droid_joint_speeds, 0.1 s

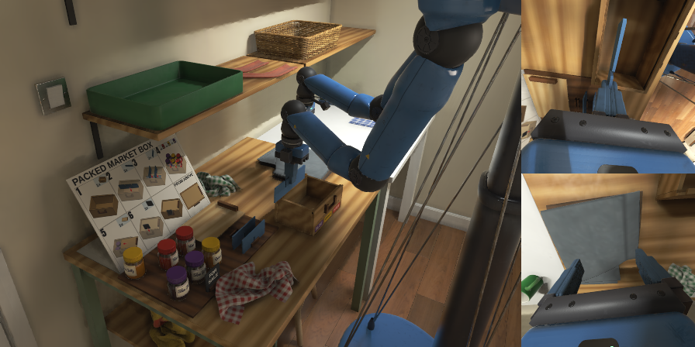R joints 16 23 82 0 -105 -16, 551 -347 177, 0 0 -100, 0 100 0, 94. L joints -31 15 91 0 -106 114, 463 -15 165, 0 0 -100, -99 12 0, 3. Torso joints 792. Base. Camera 33 1052 815, 39 -78 -48, -89 -45 0

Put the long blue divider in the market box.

[0.00, 0.00, 0.00, 0.00, 0.00, 0.00, 0.00, -0.39, 0.02, -0.02, 0.00, 0.00, 0.39, 1.00, 0.000, 0.000, 0.000, 0.00]
